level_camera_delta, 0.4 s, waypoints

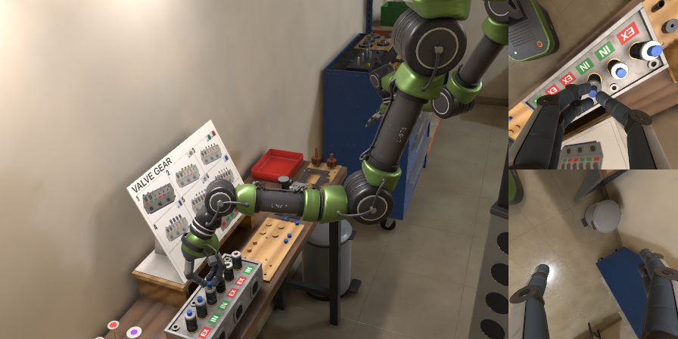R 438 908 1800, -12 96 26, -67 -27 69, 126, tips 0 -75 146, 12 74 147, -12 74 147. L -183 871 980, 4 100 1, -92 5 -39, 3, tips 0 12 146, 12 -11 147, -12 -6 146. Base. Camera 1867, -4 50 87, 100 8 0

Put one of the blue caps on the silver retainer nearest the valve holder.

R500500500 L500506500500500500497t500497498i500506498m500500500 B500500500
